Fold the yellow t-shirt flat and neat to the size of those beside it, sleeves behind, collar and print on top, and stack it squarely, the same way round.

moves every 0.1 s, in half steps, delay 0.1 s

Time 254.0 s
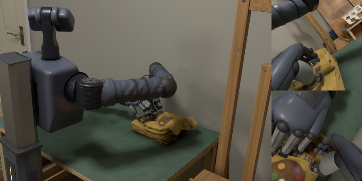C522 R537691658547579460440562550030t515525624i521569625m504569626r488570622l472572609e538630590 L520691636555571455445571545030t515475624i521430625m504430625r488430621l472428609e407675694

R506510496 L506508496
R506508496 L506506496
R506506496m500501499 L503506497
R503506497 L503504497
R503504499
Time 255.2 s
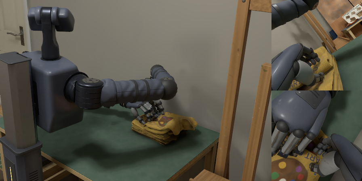C522 R539694657547579460440562551031t515524624i521570626m504570625r488570622l472572609e539631588 L522693635555571455445571545031t515476624i521430625m504430625r488430621l472428609e409677692

R506502494i500500499 L506502494
R506502494 L506502496
R506504496 L506502496
R506502496
L501500498
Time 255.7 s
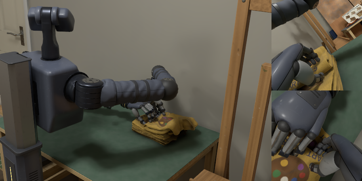C522 R541694655547579460440562551031t515524624i521570625m504570625r488570622l472572609e539631587 L524694634555571455445571545031t515476624i521430625m504430625r488430621l472428609e410677691

R500500500m500499500
hold
hold
Rt500505500i500496500m500495500r500495500l500495500 Lt500495500i500504500m500505500r500505500l500505500
R501502498 L501502498
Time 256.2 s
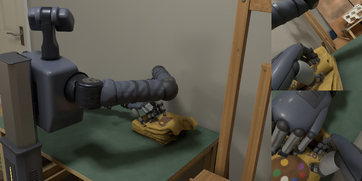C522 R541694655547579460440562550029t515525624i521569625m504568625r488569622l472571609e539631587 L524694634555571455445571545030t515476624i521431625m504431625r488431622l472429609e410677691

R501504498t500505500i500496500m500495500r500495500l500495500 L501504498t500495500i500504500m500505500r500505500l500505500
Rt500505500i500496500m500495500r500495500l500494500 Lt500496500i500504500m500505500r500505500l500505500
R500502500i500496500m500495500r500495500l500494500 L502502501t500496500i500504500m500505500r500505500l500505500
R500502500t500504500i500496500m500495500r500495500l500494500 L502502501t500496500i500504500m500505500r500505500l500505500
Rt500505500i500496500m500495500r500495500l500494500 L500504500t500496500i500504500m500505500r500505500l500505500
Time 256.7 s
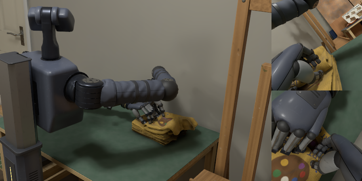C522 R541695655547579460440562550014t515532625i521562625m504560626r488561622l472562609e539632587 L524694634555571455445571545015t515468624i521438625m504439626r488439622l472437609e410678691

R503502499t500505500i500496500m500495500r500495500l500494500 Lt500495500i500504500m500506500r500505500l500505500
Rt500506500i500496500m500494500r500495500l501494500 Lt500495500i500505500m500506500r500505500l501505500
R500502500t500506499i500495500m500494499r500494500l501494500 Lt500495500i500505500m500506500r500505500l501505500
Rt500507499i500495500m500494499r500494500l500494500 Lt500494500i500505500m500507499r500505500l500505500
Rt500508499i500495500m500494499r500494500l500495500 Lt500493500i500506500m500507499r500505500l500505500
